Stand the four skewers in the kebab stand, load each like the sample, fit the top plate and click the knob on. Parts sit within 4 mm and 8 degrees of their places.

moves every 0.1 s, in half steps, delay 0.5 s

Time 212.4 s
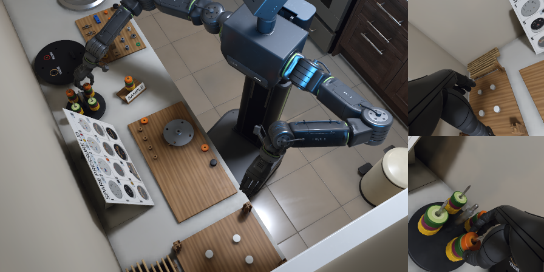C562 R379850498500600499413500450029t513519604i520561605m505560605r492534548l482534543e449784563 L544800370500600500564500577080t513510603i518411604m503410605r489410602l476412586e635758396

R632534436485494489500r500499503
R632542436485494489500t500499500r500500502l500500501
R634548434485494489500r500500502l500500501
R632550434485494489500l500500501
R632550434485494489500l500500501
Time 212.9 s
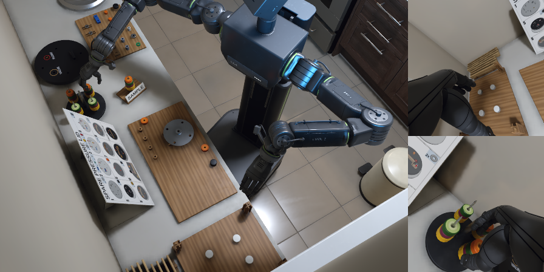C562 R393844491502600495414499450045t512511604i520568605m505569605r492534551l482533546e451782568 L545800370500600500564500577080t513510603i518411604m503410605r489410602l476412586e635758396

R630552437485494489500r500500501l500500502
R624558441485494491500
R610564446487496491500
R583562460489496493500e485538457
R552556476e488526467
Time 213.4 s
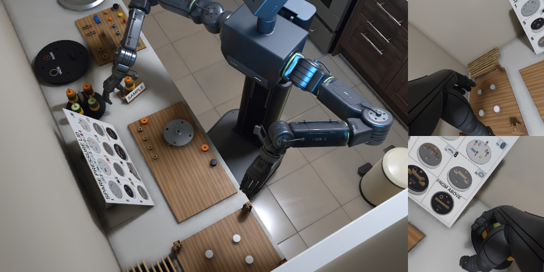C562 R418853478509599486416500446046t512510604i520569605m505569605r492533554l482533548e450785566 L544800370500600500564500577080t513510603i518411604m503410605r489410602l476412586e635758396

R527538488e492516478
hold
hold
hold
hold
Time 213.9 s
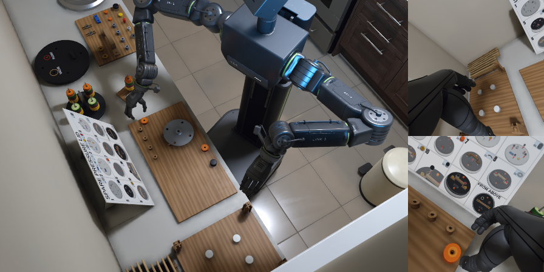C562 R439864467515596478417500444046t512510604i520569605m505569605r492533555l482533550e447792559 L545800370500600500564500577080t513510603i518411604m503410605r489410602l476412586e635758396

hold
hold
hold
R500498502
hold
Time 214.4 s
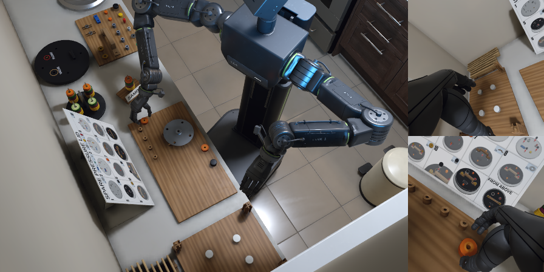C562 R441868466516596477418500443046t512510604i520569605m505569605r492533555l482533550e447793557 L545800370500600500564500577080t513510603i518411604m503410605r489410602l476412586e635758396

hold
R500514502t500506500i500494500m500495500
R502528504t500512500i500489500m500489500
R502530504t500505500i500495500m500494500
R500522502t501505500i499498500l500500499
Rt500499500i500497500m500498500l501500500
R502504502t500503500i500496500m500495500
R502500502t500501500i500499500m500499500
R502496502t500506499i499498499m500499499l500500499
R500484502t501508498i499496499m500499499r500500497l500500498
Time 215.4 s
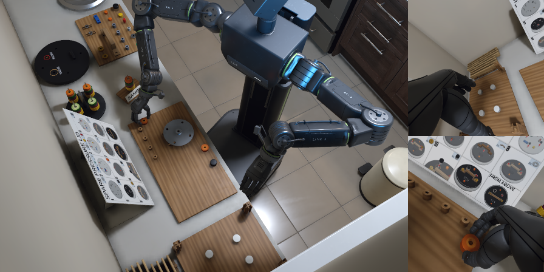C562 R441872466516596477418500443031t513518604i520561605m505562605r492533555l482533550e447794556 L545800370500600500564500577080t513510603i518411604m503410605r489410602l476412586e635758396

R492470501t501505499i500497499
R468452504500502500500t501505499i500496499m500498499l500500498
R438440508t500506499r500500498l500500498
R407436513500504500500t500507499i499495499m500497500r500500498
R387436514498504500500r499500498l500500498
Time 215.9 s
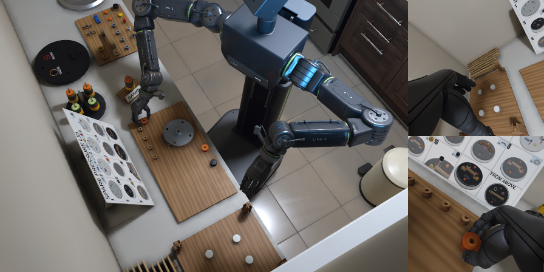C562 R441872466516596477418500443027t513520604i520559605m505559605r492533555l483533549e447794557 L545800370500600500564500577080t513510603i518411604m503410605r489410602l476412586e635758396

R375440515498506500500
R371442515m500497499r500501498l500501498
R369442515500506502500
R369442513t501508498i500495499r500501498
R369444513500506502500t501510498i500494499m500496499l500501499
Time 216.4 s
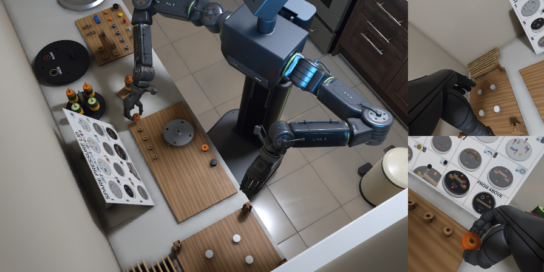C562 R429862468516596477417501445026t512520604i520559605m505559605r492533551l482533546e447789560 L545800370500600500564500577080t513510603i518411604m503410605r489410602l476412586e635758396

R369444515t501511498r500501499
R369444515l500501499
R371444515498504502500i499493499m500495499r500501499
R375448515498506502500e478496441
R381452514
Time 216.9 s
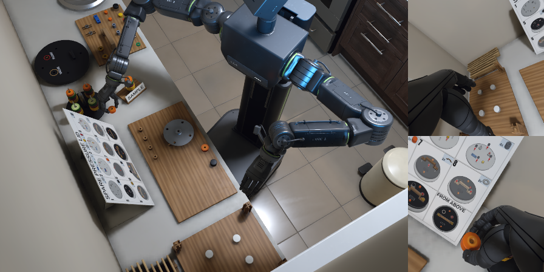C562 R404851470515596477415500447026t513520604i520559605m505558605r492534548l482534544e447786559 L545800370500600500564500577080t513510603i518411604m503410605r489410602l476412586e635758396

R403462511500504502500
R428472509
R458482505
hold
Rt501508498i499495499m499497499r499501500
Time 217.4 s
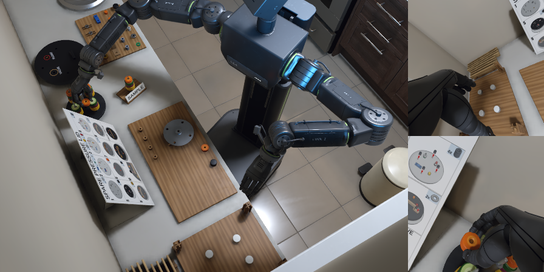C562 R379842473514596476413500450025t513520604i520558606m506558605r492535547l482535543e443786550 L544800370500600500564500577080t513510603i518411604m503410605r489410602l476412586e635758396

hold
hold
R502500502500502500500
hold
hold
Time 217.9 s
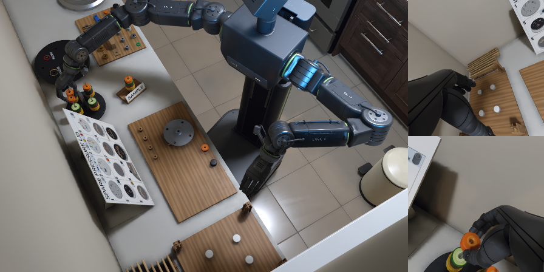C562 R369838474514596476413500451025t513520604i520558606m505558605r492535547l482535543e441786543 L544800370500600500564500577080t513510603i518411604m503410605r489410602l476412586e635758396

hold
R502508502
R502518502
R502530500
R502538500500498500500
R502550500
R502558502
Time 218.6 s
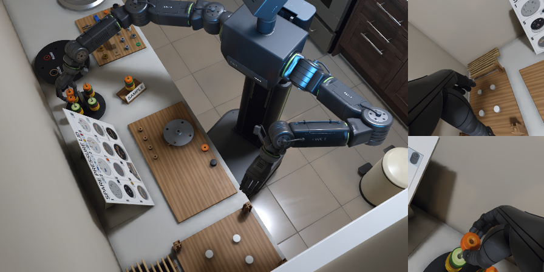C562 R369838474513596476413500451026t513520604i520558606m505558605r491536547l482535543e441787543 L544800370500600500564500577080t513510603i518411604m503410605r489410602l476412586e635758396

R502554500
R502546502
hold
R502514502
hold
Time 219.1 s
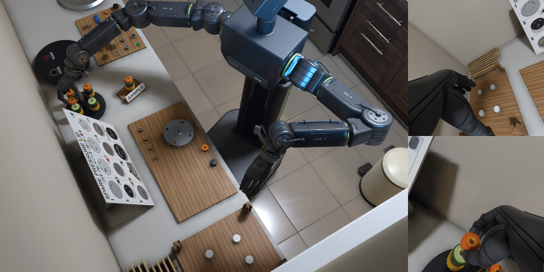C562 R369845474514596476413500451026t513520604i520558606m505558605r491536547l482535543e441790541 L544800370500600500564500577080t513510603i518411604m503410605r489410602l476412586e635758396

hold
hold
Rt500506499i500496499m500498499
R502494500t500502500i500499500m500499500
R502478500t500499500i500501500m500501500
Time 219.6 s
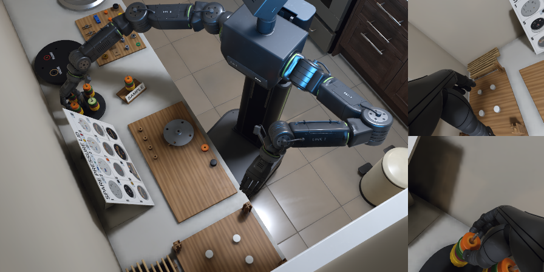C562 R369852474514596476413500451026t513520604i520558606m505558605r491536547l482535543e441792539 L544800370500600500564500577080t513510603i518411604m503410605r489410602l476412586e635758396

R506460500t500499500i500502500
R518442497500498500500t500498500i500502500m500502500
R535430491502494500500t500498500i500503500m500503500
R567428481504486502500t500495500i500506500m500506500r500499501l500500501
R598434473504478504500t500492500i500508500m500509500r500499504l500499503
R624446465506470504500r500499503l500499502
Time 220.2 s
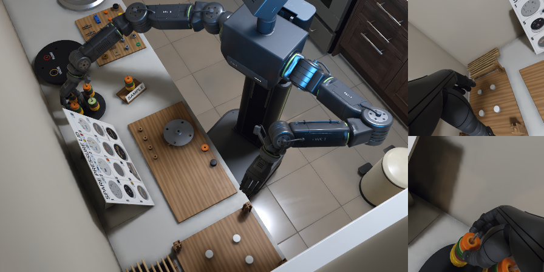C562 R369851474514596476413500451028t512518605i520559606m505559605r491536547l482535543e441792540 L544800370500600500564500577080t513510603i518411604m503410605r489410602l476412586e635758396

R640456460506466506500r501498503l501499504
R649472457506464504500r501498503l500500503e511480537
R653488455506464506500
R655506455506464504500r500500502
R657520457506464504500r499501503l501499502
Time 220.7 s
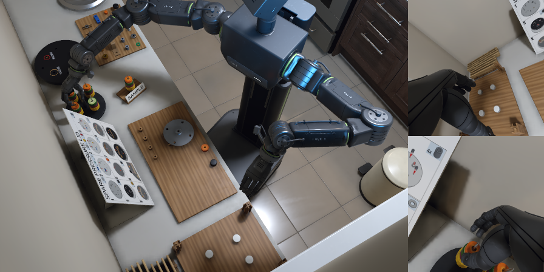C562 R379839471514597479417500444042t512512605i520567606m505567605r491535550l481534545e443786549 L544800370500600500564500577080t513510603i518411604m503410605r489410602l476412586e635758396

R655530457504462504500
R655534457504462506500
R655538457504462506500
R655538457504464506500
R653538457504464506500e487518457
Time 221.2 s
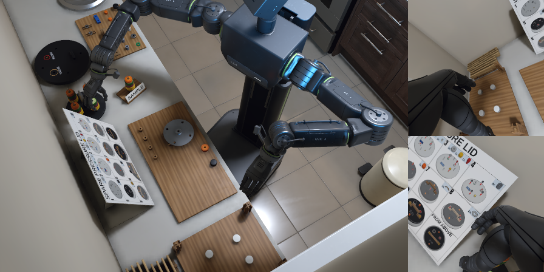C562 R406836463514598486431500427047t512509604i520569606m505569605r492533553l481534548e445784555 L545800370500600500564500577080t513510603i518411604m503410605r489410602l476412586e635758396

R653538457502464506500e486522447
R651538457502464506500e485526437
R653538457502464506500e487534427
R651538457503466508500e488538417
R651536457503466508500
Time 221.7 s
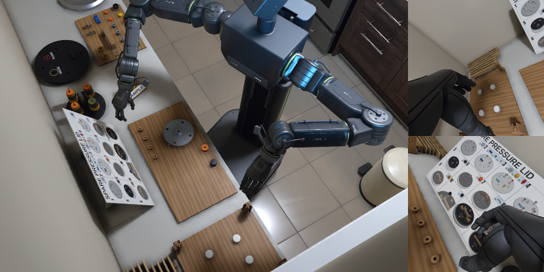C562 R435843455512599493451500413047t512509604i520569606m505569605r491534556l482533550e444787551 L545800370500600500564500577080t513510603i518411604m503410605r489410602l476412586e635758396

R651536459501466508500
R651536459501464508500
R651536459501464508500
R649538459501464508500e521554378
R644544462500466506500e532556381
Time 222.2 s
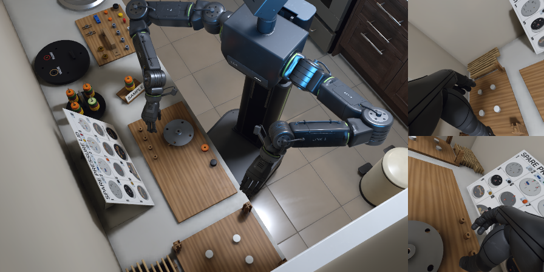C562 R464850446508600498472500404047t512509604i520569606m505569605r491534556l482533550e441793538 L545800370500600500564500577080t513510603i518411604m503410605r489410602l476412586e635758396

R632552467498470506500e539556393
R598554475498478504500
R563552485498486502500
R532538494
R514522499
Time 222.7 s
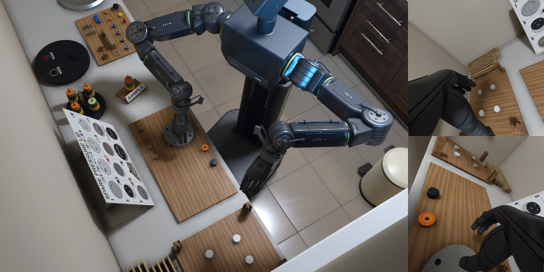C562 R492858438503600500495500400047t512509604i520569606m505569605r491534556l482533550e444803516 L545800370500600500564500577080t513510603i518411604m503410605r489410602l476412586e635758396

hold
hold
hold
hold
R500514500500500502500t500506500i500494500m501495500
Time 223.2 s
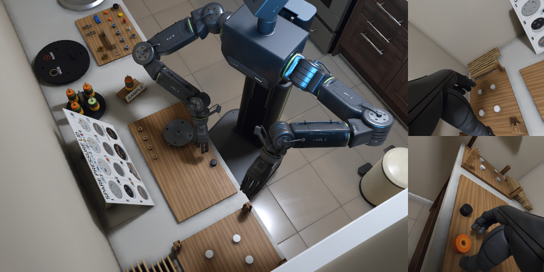C562 R507867433500600500507500400047t512509604i520569606m505569605r491534556l482533550e449811506 L545800370500600500564500577080t513510603i518411604m503410605r489410602l476412586e635758396

R500526500t500511500i500489500m501489500
R500530500t500503500i500497500m500496500
R500522500t501506499i499497499m500497499r500500499l500500499
Rt500501500i500496500m500498500r501500500l500499500
Rt500504500m500495500l500500501
Rt500503500i500496500l500500501
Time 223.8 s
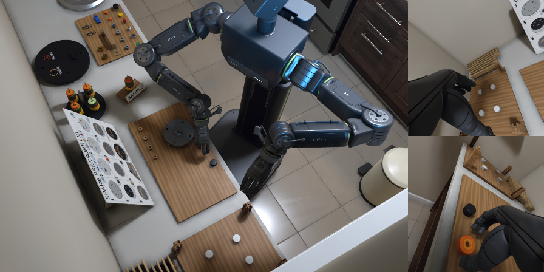C562 R508869433500600500508500400042t512512605i520566606m505567605r491534556l482533550e450812506 L545800370500600500564500577080t513510603i518411604m503410605r489410602l476412586e635758396

R500496502t500501500i500499500m499500500
R498482504t501506499i499497499m500499499r499500499l500500499
R488468507500502500500t501511498i499495499m500497499r499500497l501500498
R461454519498510500500t501511497i499494498
R428448531498520500500t501512497i499492498m500495498l501500498e466456557
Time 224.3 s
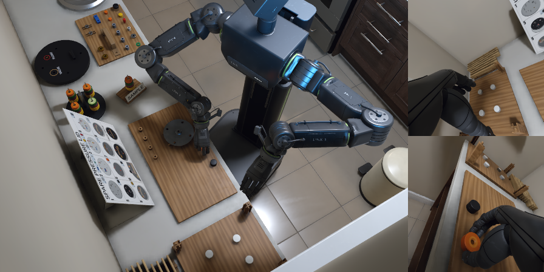C562 R508872433500600500508500400028t512518604i520559606m505559605r492534556l482533550e451813506 L545800370500600500564500577080t513510603i518411604m503410605r489410602l476412586e635758396

R395450544500528500500r500500498l501500498
R373456551500534500500t501511498m500495499r500500498
R364462556500536500500r500500498l500500498
R360464558500538500500
R360466558500538500500r500500498l500500498e486444609
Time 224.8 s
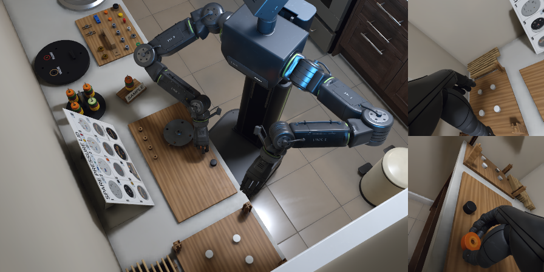C562 R505868434500600500505500400026t513520604i520558605m505558605r491534553l482533549e448810509 L545800369500600500564500577080t513510603i518411604m503410605r489410602l476412586e635758396

R360466558500538500500e493444605
R360466558500538500500e501448598
R358466558500538500500r500501498l500501498e507452594
R358466558500538500500e510454586
R358466558500538502500
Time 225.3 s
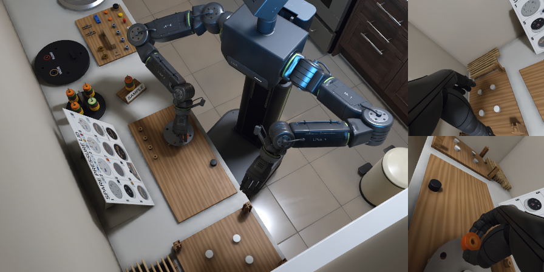C562 R481860443500600500483500401025t512520604i520558605m505558605r492534551l482533546e442800530 L545800370500600500564500577080t513510603i518411604m503410605r489410602l476412586e635758396

R360466558500538502500
R360466558500538502500
R358464558500540500500r500501499l500501500
R358464558500540500500
R358464558500540500500
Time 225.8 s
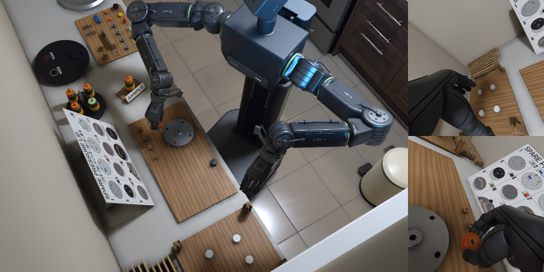C562 R454854454501600500459500409025t512520604i520558605m505558605r492534548l482534543e443790548 L545800370500600500564500577080t513510603i518411604m503410605r489410602l476412586e635758396

R360466558500538502500
R360466558500538502500
R360466558500538502500
R362466558500538502500
R370468555500536502500
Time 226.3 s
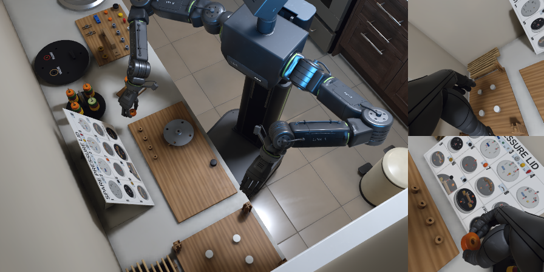C562 R426847465501600500437500422025t512520604i520558605m505558605r492535547l482535543e446786557 L545800370500600500564500577080t513510603i518411604m503410605r489410602l476412586e635758396

R393472546500530502500
R420478534500522502500e491494483
R451486520500514502500
hold
hold
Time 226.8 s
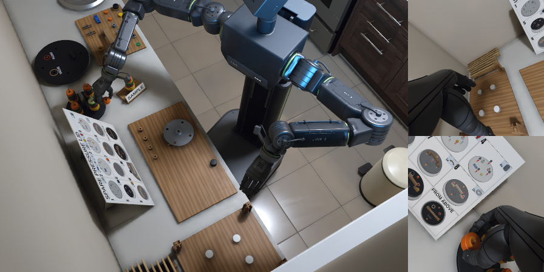C562 R399841475500600500420500440025t512520604i520558605m505558605r492535547l482535543e446784559 L544800370500600500564500577080t513510603i518411604m503410605r489410602l476412586e635758396

hold
hold
hold
R504508502
R506518502
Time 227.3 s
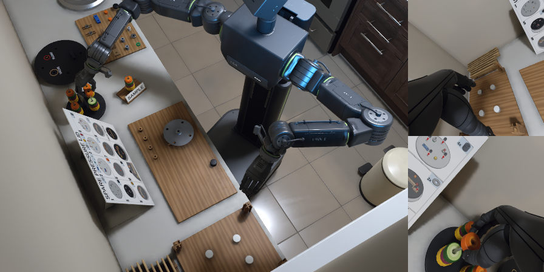C562 R386838481500600499413500450025t512520604i520558605m505558605r492535547l482535543e445783557 L544800370500600500564500577080t513510603i518411604m503410605r489410602l476412586e635758396

R506530502502500500500
R504540502
R504552502
R502560502
R502558500
R502548500
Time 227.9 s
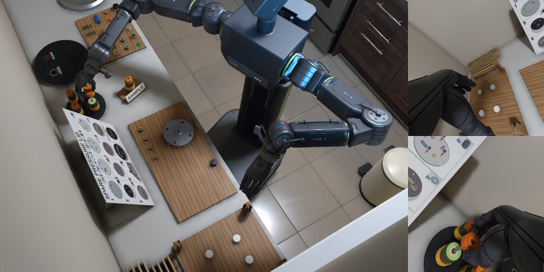C562 R386840481499600500413499451025t512520604i520558605m505558605r492535547l482535543e445784557 L544800370500600500564500577080t513510603i518411604m503410605r489410602l476412586e635758396

hold
R502514502
hold
hold
hold
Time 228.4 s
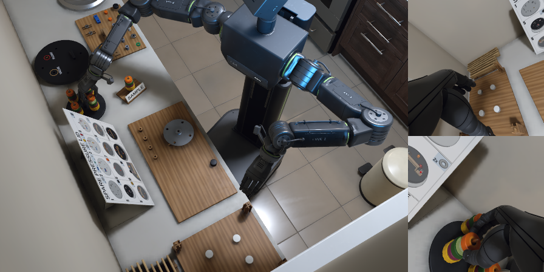C562 R386851481500600501413500451025t512520604i520558605m505558605r492535547l482535543e445786555 L544800370500600500564500577080t513510603i518411604m503410605r489410602l476412586e635758396

hold
Rt501506499i500496499m500498499
R502492500t499500500i500499500m500499500
R502478500t500499500i500501500m500501500
R506460500t500499500i500502500m500502500
R516444497500496500500t500498500i500503500m500503500
R535436491500492500500t500498500i500503500m500503500
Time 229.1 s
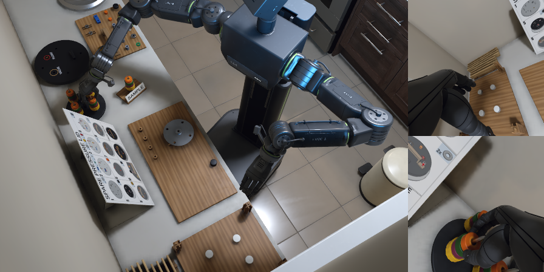C562 R386853481500600500413500451025t512520604i520558605m505558605r492535547l482535543e445787554 L544800370500600500564500577080t513510603i518411604m503410605r489410602l476412586e635758396

R567448481500484500500t500494500i500506500m500506500r500499503l500500501
R600472469500476498500m500506500l501498503
R626496461500470498500r500499506l501498504
R641514456500466498500l500499502
R649524455500464498500l500500501
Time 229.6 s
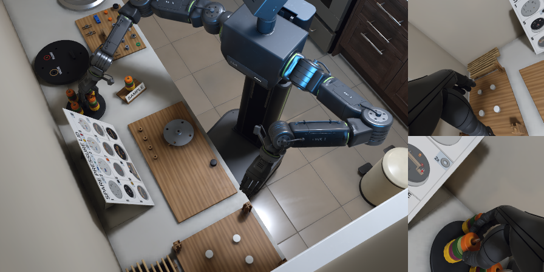C562 R387847481500600500413500450031t512517605i520561605m505560605r492535547l482535543e445785556 L544800370500600500564500577080t513510603i518411604m503410605r489410602l476412586e635758396

R651528453498464498500r500500502l500500501
R653530453498464498500r500500502e495508490
R653532453498464498500l500500501e490508479
R653532453500462498500l500500501e488516467
R653532453500462500500l500500501e485524459
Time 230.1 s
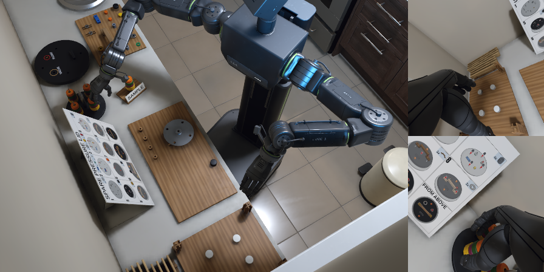C562 R407844474500600501423500437042t512512605i520566605m505567605r492534553l482533547e447784560 L545800370500600500564500577080t513510603i518411604m503410605r489410602l476412586e635758396

R653532453500462498500l500500501e482528451
R653530453500464498500l500500501
R651530455500464498500l500500501
R649530455500464498500
R643538456498466500500
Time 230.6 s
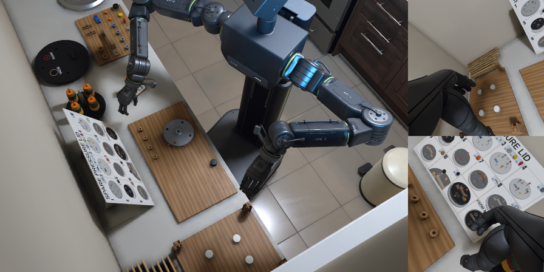C562 R435850465500600500440500420042t512512605i520566605m505567605r492534555l482533548e446787556 L545800370500600500564500577080t513510603i518411604m503410605r489410602l476412586e635758396

R632546461498468500500
R600552471498476500500
R565550483
R531536492500492498500e504522474
R514520499e501506486
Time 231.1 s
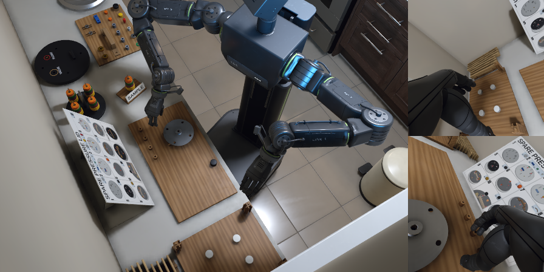C562 R464856456500600500461500408042t512512605i520566605m505567605r492534555l482533549e443795543 L545800370500600500564500577080t513510603i518411604m503410605r489410602l476412586e635758396

hold
hold
hold
hold
R500500502
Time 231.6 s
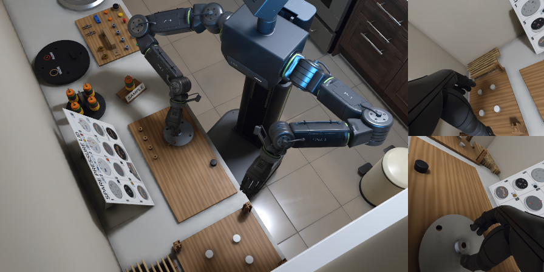C562 R479865451500600500473500404042t512512605i520566605m505567605r492534555l482533550e443802534 L545800370500600500564500577080t513510603i518411604m503410605r489410602l476412586e635758396

R500504502
R500508502
R500512502
R500512502
R500514502
R500514502
R500514502
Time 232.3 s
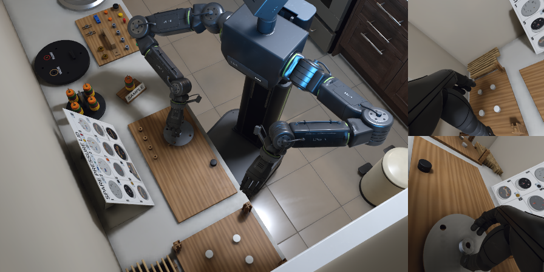C562 R480866451500600500473500404042t512512605i520566605m505567605r492534555l482533550e443802534 L545800370500600500564500577080t513510603i518411604m503410605r489410602l476412586e635758396

R500514502
hold
R500498502
Rt501501500i499501500
hold
